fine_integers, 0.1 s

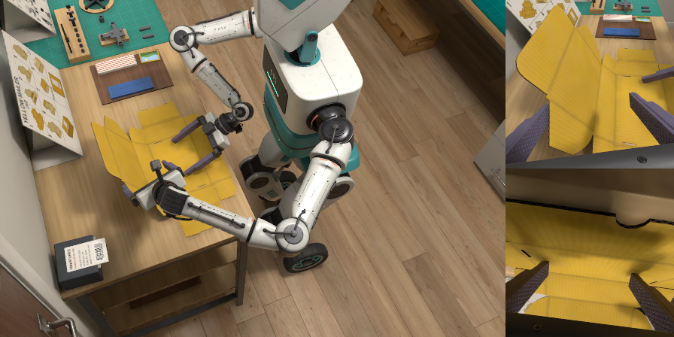R 435 -29 19, 83 7 -55, -8 100 0, 128. L 566 113 168, 22 -74 -64, -94 -33 6, 124. Base. Camera 552 903 1424, -20 -49 -85, -95 30 5
43534,-2907,1921,-890,21475,488,12770,56650,11340,16813,20099,-13802,8891,12439,0,0,0

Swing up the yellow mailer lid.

43352,-3102,758,-925,21827,455,12770,53130,11506,18531,19135,-14644,8448,12401,-2,4,2
